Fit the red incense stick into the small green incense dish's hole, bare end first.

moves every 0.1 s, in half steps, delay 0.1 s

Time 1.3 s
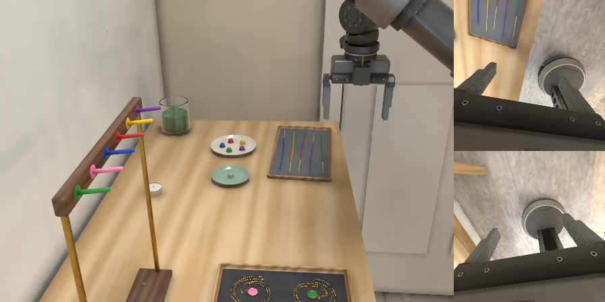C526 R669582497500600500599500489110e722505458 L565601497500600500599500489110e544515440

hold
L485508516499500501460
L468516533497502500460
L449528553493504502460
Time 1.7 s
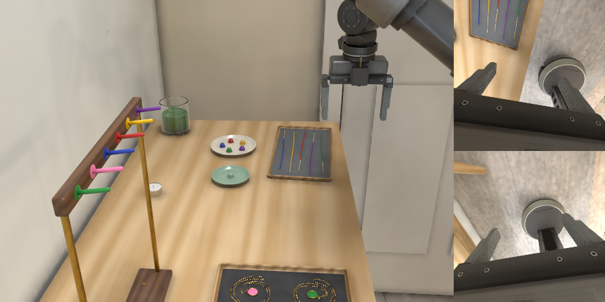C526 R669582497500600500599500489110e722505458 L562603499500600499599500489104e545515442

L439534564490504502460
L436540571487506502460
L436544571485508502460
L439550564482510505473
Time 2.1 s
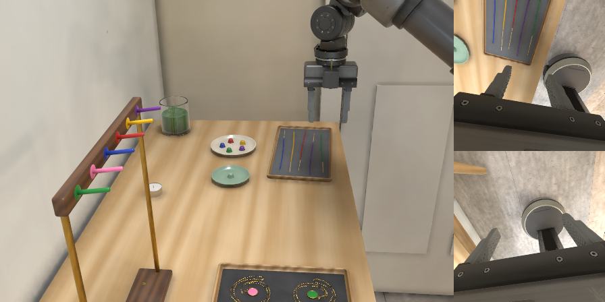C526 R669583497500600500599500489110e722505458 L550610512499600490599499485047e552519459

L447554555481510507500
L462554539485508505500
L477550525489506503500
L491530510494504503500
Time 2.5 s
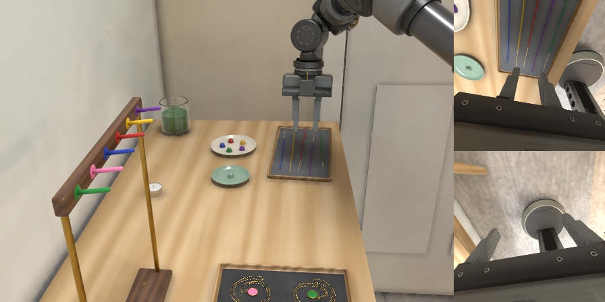C526 R669583497500600500599500489110e722505458 L542621521496598479598500479034e563529476

L497512503
hold
hold
hold
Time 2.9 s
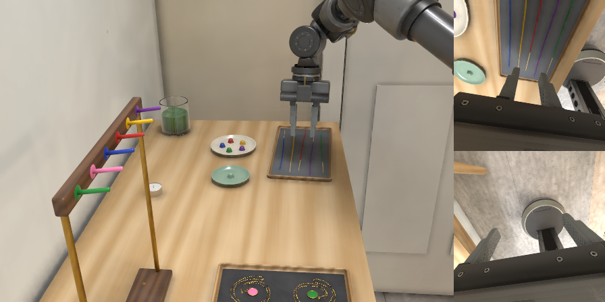C526 R669583497500600500599500489110e722505458 L541622521494597478598501478034e564531477

L499520513497500500476
L503540524494500500500
L503554530492498500500
L504554525492498503500
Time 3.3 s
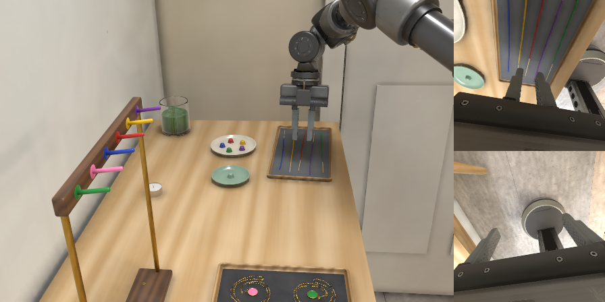C526 R669583497500600500599500489110e722505458 L541629525495597475598500479010e568538484

L501550517
L500542508497500500500
L500532503
L500526500
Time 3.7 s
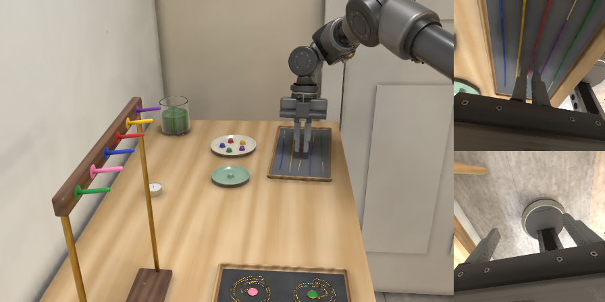C526 R669583497500600500599500489110e722505458 L541637527494596472598500479010e571546489

L500516500
hold
hold
hold
L500500500500500500490
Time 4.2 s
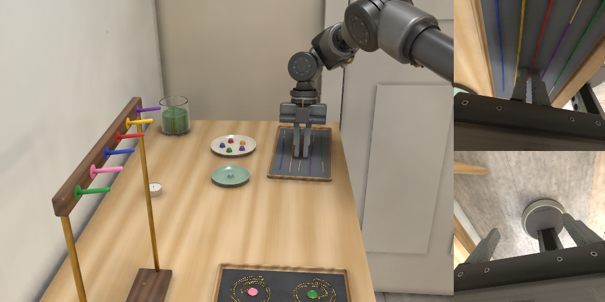C526 R669583497500600500599500489110e722505458 L541639527494596472598500479010e570547489

hold
hold
hold
hold
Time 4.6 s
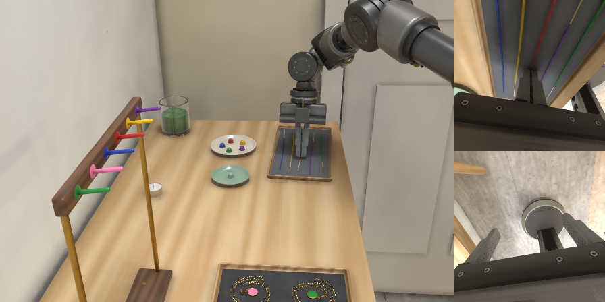C526 R669583497500600500599500489110e722505458 L541639527494596472598500479002e570547489

hold
L497474497503498500500
L490444493510494498500
L474424484528484496500e427414423
L461424475544476494500e383412375
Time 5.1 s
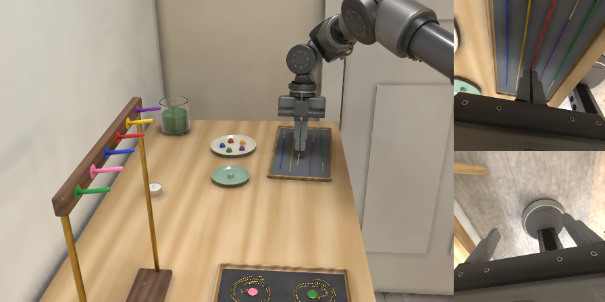C526 R669583497500600500599500489110e722505458 L539631526496598479599501484002e564538482

L452434470552470493500e359440343
L449448470555470496500e361478331
L449462473555470499500
L451470474552472502500
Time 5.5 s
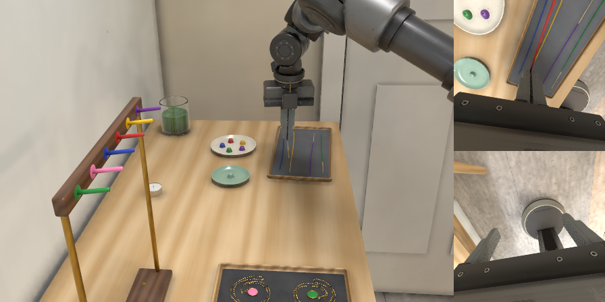C526 R669583497500600500599500489110e722505458 L529620520499599516600501504002e538532449

L461478481544476502500e414570371
L470484486534482504500
L474490490527484506500
L477490490524486506500e470556441
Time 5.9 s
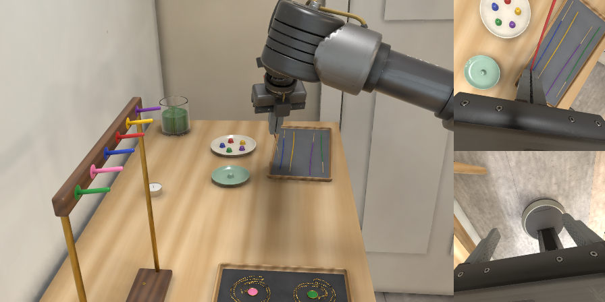C526 R669583497500600500599500489110e722505458 L522616516493591540598500518002e525545428

L475490488524486506500e479538443
L474490487526486507500e490502442
L471490487527484509500e498474439
L471492484530482508500e503466440
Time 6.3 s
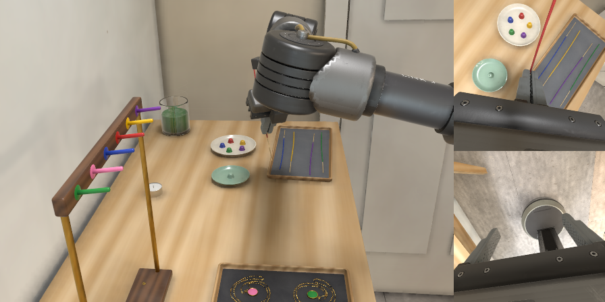C526 R669583497500600500599500489110e722505458 L517615514484583554596501528002e522548417

L464492481536478511500e504468436
L454494477545474516500
L446496476551472522500
L446500476551470524500
